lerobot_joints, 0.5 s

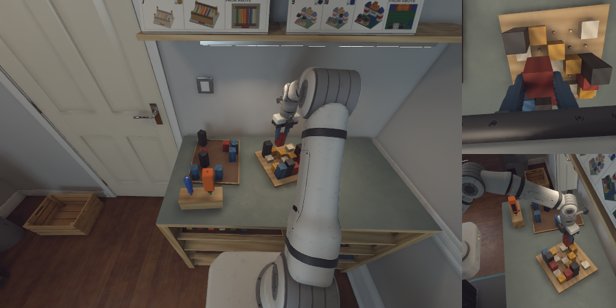R joints 8 39 83 0 58 -28, 671 -89 194, 1 0 -100, 33 -94 0, 36. Torso joints 583. Base. Camera 4 151 755, 69 1 -72, 1 -100 0
{"j1.pos": 8.3, "j2.pos": 39.1, "j3.pos": 82.6, "j4.pos": 0.1, "j5.pos": 58.0, "j6.pos": -27.5, "grip.pos": 33, "t1.pos": 582.9, "forward.pos": 0.0, "left.pos": 0.0, "turn_left.pos": 0.0}

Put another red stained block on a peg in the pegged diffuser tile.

{"j1.pos": 8.3, "j2.pos": 41.5, "j3.pos": 84.1, "j4.pos": 0.1, "j5.pos": 54.1, "j6.pos": -27.5, "grip.pos": 25, "t1.pos": 583.0, "forward.pos": 0.1, "left.pos": 0.0, "turn_left.pos": 0.0}
